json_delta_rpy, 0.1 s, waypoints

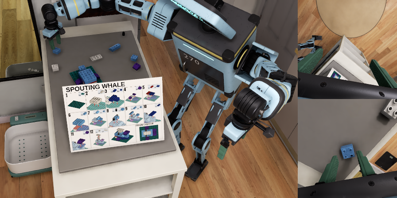R 413 -741 71, -2 0 -100, 98 21 -2, 43. L 583 395 381, 0 0 -100, 100 -10 0, 110. Base. Camera 1285 542 1296, -55 -39 -74, -63 77 6

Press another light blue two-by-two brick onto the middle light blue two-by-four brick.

{"right": {"position": {"x": 0.5, "y": -2.2, "z": -5.1}, "rotation": {"roll": -0.2, "pitch": -0.2, "yaw": 0.6}}, "left": {"position": {"x": 0.0, "y": 0.8, "z": -0.4}, "rotation": {"roll": -0.4, "pitch": 0.2, "yaw": 0.0}}, "base": {"forward": -0.2, "left": -0.3, "turn_left": 0.0}}
